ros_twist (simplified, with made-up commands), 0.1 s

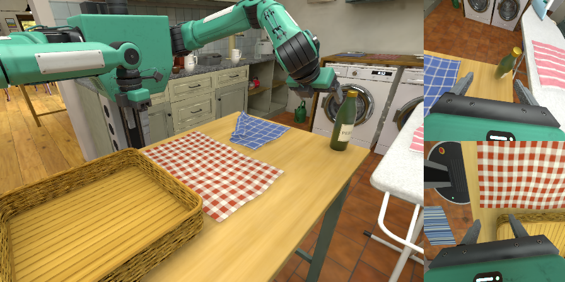R 372 -136 121, 0 0 -100, 99 17 0, 65. L 734 287 193, 7 76 -65, 99 0 10, 95. Base. Camera 985 -371 380, -67 59 -46, 67 74 -3

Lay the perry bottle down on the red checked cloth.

right_twist: {linear: {x: -0.064, y: 0.017, z: -0.111}, angular: {x: 0.00, y: -0.01, z: -0.63}}
right_gripper: {position: 0.065}
left_twist: {linear: {x: 0.103, y: 0.015, z: -0.062}, angular: {x: 0.36, y: 0.33, z: -0.72}}
left_gripper: {position: 0.095}
cmd_vel: {linear: {x: 0.000, y: 0.000}, angular: {z: 0.00}}
